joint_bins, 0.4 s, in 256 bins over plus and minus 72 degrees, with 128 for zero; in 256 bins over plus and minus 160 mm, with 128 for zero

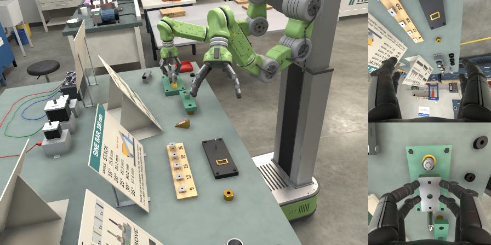R joints 9 -4 76 36 127 139 -56, 541 -266 86, 0 0 -100, -100 10 0, 38, tips 19 -27 146, 18 27 146, -18 27 146, -18 -27 146. L joints 14 7 55 84 88 149 56, 535 435 285, 30 57 -77, -88 47 0, 126, tips 18 74 147, 18 -74 147, -18 -74 147, -18 74 147. Torso joints 753. Base. Camera 830 1263 737, -18 -82 -54, -96 26 -8

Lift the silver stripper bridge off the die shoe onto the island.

125 120 154 120 112 148 115 46 128 128 128 128 128 128 128 128 128 128 128 128 128 129 124 131 127 129 127 255 128 128 128 128 128 128 128 128 128 128 128 128 130 128 128 128
